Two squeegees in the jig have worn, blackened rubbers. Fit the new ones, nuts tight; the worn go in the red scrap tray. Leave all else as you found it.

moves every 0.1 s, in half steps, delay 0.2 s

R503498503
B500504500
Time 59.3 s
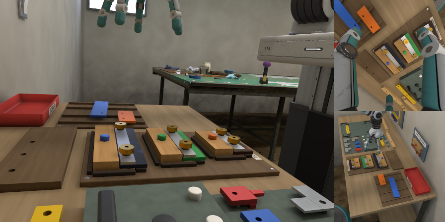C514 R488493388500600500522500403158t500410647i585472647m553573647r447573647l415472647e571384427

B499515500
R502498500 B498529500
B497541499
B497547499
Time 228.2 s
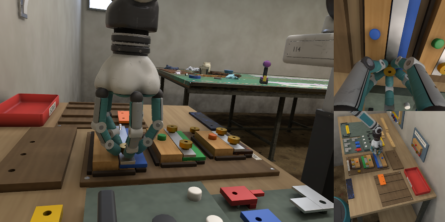C514 R488546348500600500584500446022t500481647i518494647m511515647r489515648l483494647e553412382

R500496502500602500500t500509495i489505494m493491494r507490493l510503494
R502496501500606500500t500509495i489506493m492491493r507489493l511503493
R502498501500606500500t500511494i487507492m491489492r508487491l514503492
R502496501500608500500t500512494i485507491m490488491r509485490l515503491
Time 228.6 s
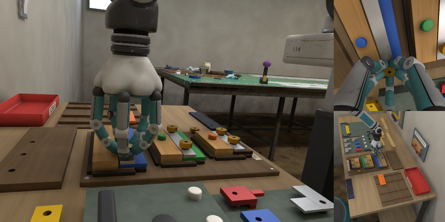C514 R487546348500600500550500413019t500483646i516493646m511514646r490515646l484496645e553413382

R500496502500608500500
R500496502500606502500i485508491
R501498504500606502500r508485490
R501496504498608500500
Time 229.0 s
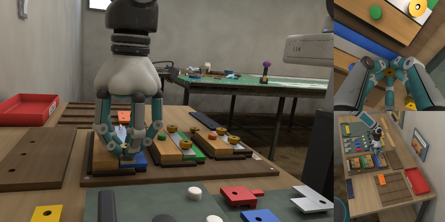C514 R488546348500600500473500404019t500483646i516494646m511514646r490515646l484495645e553413382

R500496502498608500500
R500496502500606500500
R500496502500606500500t500512493i486508491l515502492
R500498502500608500500
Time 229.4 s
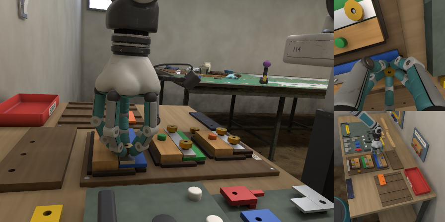C514 R488546348500600500412500452019t500483646i516494646m510514646r490514646l484495645e553413382

R500498502500608500500
R500496502500606500500
R500496502500606502500
R500496502500608502500
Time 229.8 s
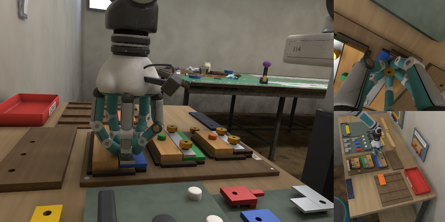C514 R488546348501600500408501539019t500483646i516494646m510514645r489514646l484495646e553413382

R500496502500608500500
R501496504500606500500
R503498503500606502500
R502498501500608502500
